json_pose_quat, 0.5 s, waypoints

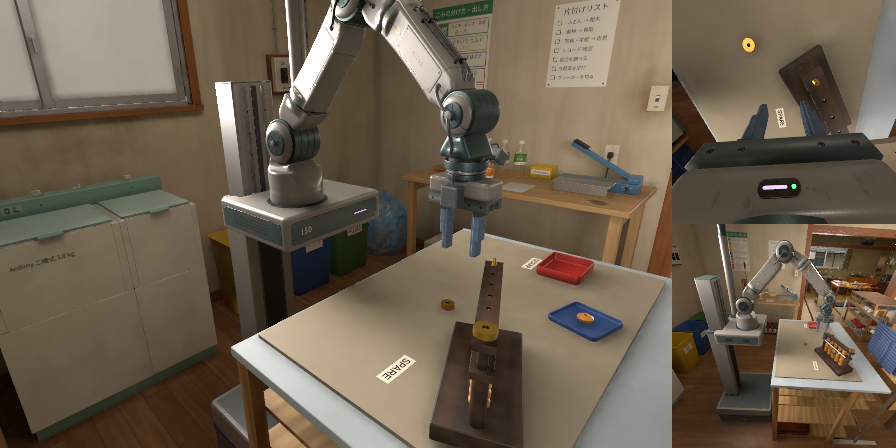R 580 -56 210, 0 0 -100, 100 -8 0, 46. Base. Camera 901 -669 489, -68 66 -33, 70 71 -4
{"arm": {"position": [0.580, -0.056, 0.210], "rotation": [0.001, -0.735, -0.679, -0.001], "gripper": 0.046}, "base": [0.000, 0.000, 0.000]}

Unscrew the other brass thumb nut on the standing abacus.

{"arm": {"position": [0.654, -0.154, 0.240], "rotation": [-0.004, -0.964, -0.265, 0.001]}}
